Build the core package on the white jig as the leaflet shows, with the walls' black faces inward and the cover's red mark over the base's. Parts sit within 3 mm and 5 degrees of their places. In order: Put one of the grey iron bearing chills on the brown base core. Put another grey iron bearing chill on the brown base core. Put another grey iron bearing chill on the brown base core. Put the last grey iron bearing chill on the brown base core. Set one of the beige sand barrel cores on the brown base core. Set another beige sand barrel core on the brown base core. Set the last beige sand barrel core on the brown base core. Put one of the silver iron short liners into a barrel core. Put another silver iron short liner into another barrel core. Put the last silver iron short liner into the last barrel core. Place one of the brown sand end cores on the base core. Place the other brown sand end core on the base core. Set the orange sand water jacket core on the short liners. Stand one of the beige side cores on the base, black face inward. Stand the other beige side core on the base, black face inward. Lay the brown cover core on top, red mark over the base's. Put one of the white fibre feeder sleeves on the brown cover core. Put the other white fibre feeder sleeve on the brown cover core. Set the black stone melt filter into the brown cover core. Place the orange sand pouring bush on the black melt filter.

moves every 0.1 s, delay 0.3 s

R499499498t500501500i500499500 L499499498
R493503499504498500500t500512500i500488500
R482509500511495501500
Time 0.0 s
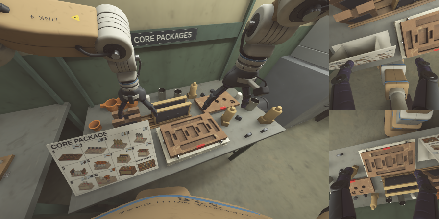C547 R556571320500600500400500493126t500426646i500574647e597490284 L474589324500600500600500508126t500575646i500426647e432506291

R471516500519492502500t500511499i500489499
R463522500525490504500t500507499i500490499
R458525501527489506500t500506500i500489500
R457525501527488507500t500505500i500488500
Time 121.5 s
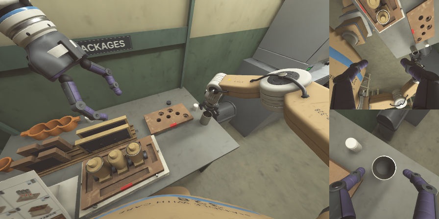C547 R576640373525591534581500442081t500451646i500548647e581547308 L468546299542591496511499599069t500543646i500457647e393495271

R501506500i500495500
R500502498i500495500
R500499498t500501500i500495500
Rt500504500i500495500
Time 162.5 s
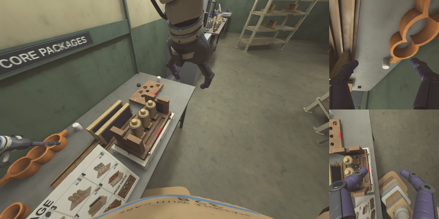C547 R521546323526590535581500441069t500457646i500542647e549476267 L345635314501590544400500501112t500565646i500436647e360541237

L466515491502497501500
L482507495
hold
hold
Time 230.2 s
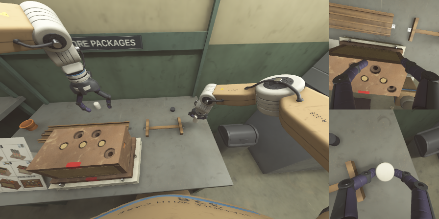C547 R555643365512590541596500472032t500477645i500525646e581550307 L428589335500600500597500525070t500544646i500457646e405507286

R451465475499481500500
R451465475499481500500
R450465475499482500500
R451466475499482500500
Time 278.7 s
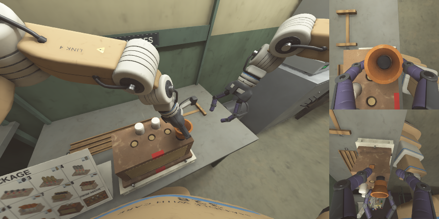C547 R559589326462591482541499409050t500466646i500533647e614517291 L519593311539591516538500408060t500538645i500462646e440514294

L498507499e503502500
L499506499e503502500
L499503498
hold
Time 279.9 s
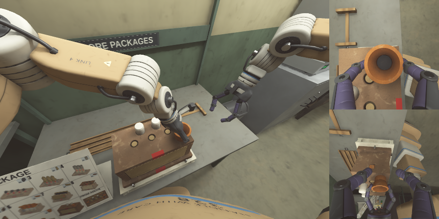C547 R559589326462591482541499409050t500466646i500533647e614517291 L519599311539590518538502408063t500540645i500460647e441516295

Lt500506501
hold
L499497499
L500486499
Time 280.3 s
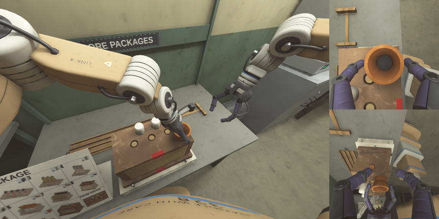C547 R559589326462591482541499409050t500466646i500533647e613517291 L519599311539590518538502408086t500552646i500450647e441517295

L501473499
L500462499
L500455499t500494500i500505500
L499450499
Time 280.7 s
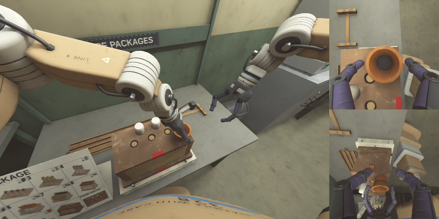C547 R559589326462591482541499409050t500466646i500533647e614517291 L519596311539590518538502408088t500553647i500448647e440515294

L499448499
L499449499i500505500
L499452498i500505500
L499459498
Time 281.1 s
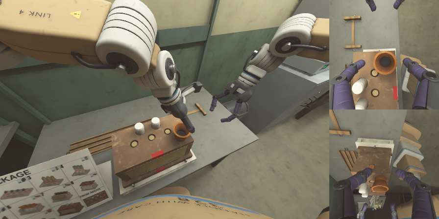C547 R559589326462591482541499409050t500466646i500533647e614517291 L520577311539590518538502408080t500548647i500452647e439505290

L499468499t500498500
L499482499t500497500
hold
Lt500498500i500507500
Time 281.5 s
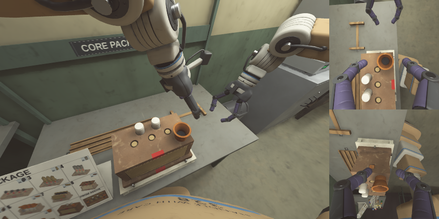C547 R559589326462591482541499409050t500466646i500533647e613517291 L520559311539590518538502408074t500547646i500456647e439495284

Lt500501500i500501500
L499499498t500499500i500499500
hold
L498499498
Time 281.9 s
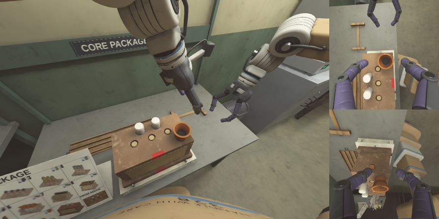C547 R559589326462591482541499409050t500466646i500533647e613517291 L520556311539590518538502408068t500544646i500459647e439493282

L497500497
hold
L498499498
hold
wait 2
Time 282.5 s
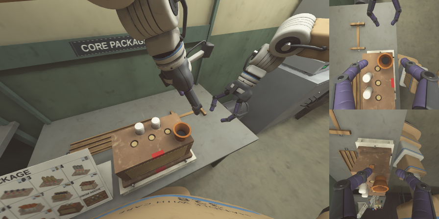C547 R559589326462591482541499409050t500466646i500533647e613517291 L519556311539590518538502408070t500543646i500457647e438493282

hold
hold
hold
hold
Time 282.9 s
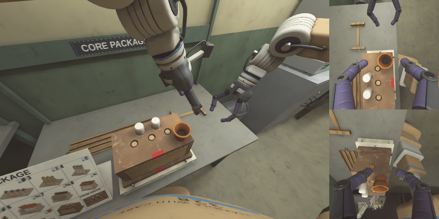C547 R559589326462591482541499409050t500466646i500533647e613517291 L519556311539590518538502408070t500543646i500457647e438493282

hold
hold
hold
hold
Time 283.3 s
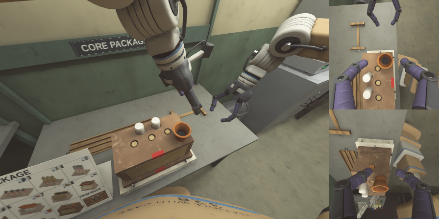C547 R559589326462591482541499409050t500466646i500533647e613517291 L519556311539590518538502408070t500543646i500457647e438493282

done
